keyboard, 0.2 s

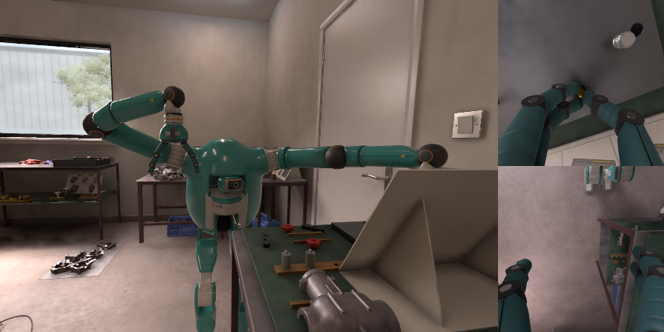R -249 95 781, 0 100 0, 98 0 18, 126, tips 0 -75 146, 12 74 147, -12 74 147. L 506 266 671, -5 100 5, 93 6 -36, 0, tips 0 10 146, 12 -9 148, -12 -4 146. Base. Camera 1178, 0 10 99, 100 -2 0

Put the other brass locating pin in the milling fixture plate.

L> thumb 0 3 1 index 0 -4 1
